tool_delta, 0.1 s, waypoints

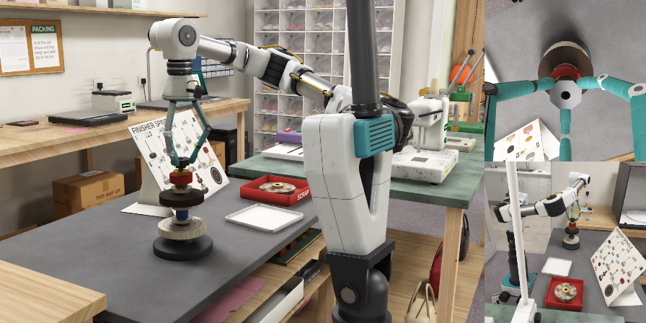R -145 286 1225, 0 100 0, -99 0 -11, 36, tips 0 -22 198, 19 13 198, -25 15 199. Base. Camera 519, 0 23 97, 100 0 0

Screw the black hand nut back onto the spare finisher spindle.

R501504501500500611485t499508498i482497495m524487492 B500500500
